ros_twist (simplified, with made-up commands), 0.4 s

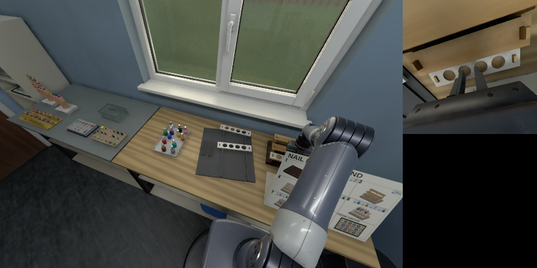R 622 -167 78, 0 0 -100, -3 -100 0, 23. Base. Camera 16 178 810, 63 22 -75, 32 -95 0

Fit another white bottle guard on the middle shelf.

twist: {linear: {x: 0.010, y: 0.206, z: 0.019}, angular: {x: 0.00, y: 0.00, z: 0.15}}
gripper: {position: 0.029}
cmd_vel: {linear: {x: 0.000, y: 0.000}, angular: {z: 0.000}}
